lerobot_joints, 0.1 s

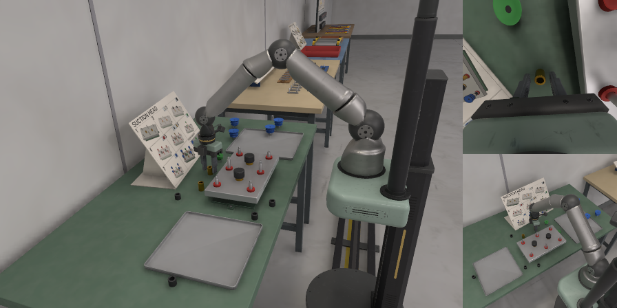R joints 0 45 11 90 -11 46 -60, 613 76 28, 0 0 -100, -97 24 0, 40. Torso joints 522. Base. Camera 60 1218 700, 33 -84 -44, -94 -35 -5
{"j1.pos": 0.3, "j2.pos": 45.3, "j3.pos": 11.5, "j4.pos": 89.6, "j5.pos": -11.5, "j6.pos": 46.2, "j7.pos": -60.1, "grip.pos": 36, "t1.pos": 522.3, "forward.pos": 0.0, "left.pos": 0.0, "turn_left.pos": 0.0}

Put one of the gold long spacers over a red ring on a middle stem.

{"j1.pos": 0.3, "j2.pos": 45.4, "j3.pos": 11.5, "j4.pos": 89.6, "j5.pos": -11.5, "j6.pos": 46.2, "j7.pos": -60.1, "grip.pos": 0, "t1.pos": 522.2, "forward.pos": 0.0, "left.pos": 0.2, "turn_left.pos": 0.0}
